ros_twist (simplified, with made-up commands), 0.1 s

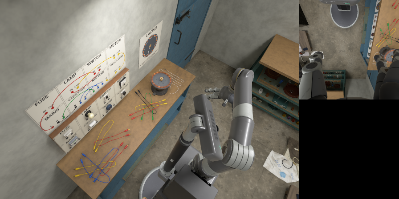R 387 116 1384, 0 0 -100, 0 100 0, 152, tips 0 -93 176, 30 125 157, 0 90 178, -30 125 157. Base. Camera -396 135 2381, 45 29 -85, 63 -77 7

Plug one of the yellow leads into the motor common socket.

twist: {linear: {x: 0.000, y: 0.000, z: 0.000}, angular: {x: 0.00, y: 0.00, z: 0.00}}
gripper: {position: 0.152}
thumb: {thumb_x: 0.000, thumb_y: 0.000, thumb_z: 0.000}
index: {index_x: 0.000, index_y: 0.000, index_z: 0.000}
middle: {middle_x: 0.000, middle_y: 0.000, middle_z: 0.000}
ring: {ring_x: 0.000, ring_y: 0.000, ring_z: 0.000}
cmd_vel: {linear: {x: 0.004, y: 0.000}, angular: {z: 0.05}}
